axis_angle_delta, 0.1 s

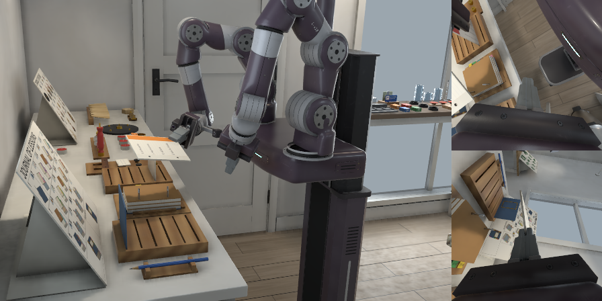R 372 -27 1057, 58 81 -8, -22 24 95, 3. L 242 97 1007, 3 -52 -85, -77 54 -36, 0. Base. Camera 645 1284 1426, -30 -91 -28, -95 30 3

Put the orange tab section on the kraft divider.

right position: -1.1 -1.7 -2.9; rotation: 0.59 0.56 -0.58 12.0; gripper: 0.0
left position: 0.0 0.0 0.0; rotation: -0.26 -0.96 -0.08 0.1; gripper: 0.0
base: 0.0 0.0 0.0
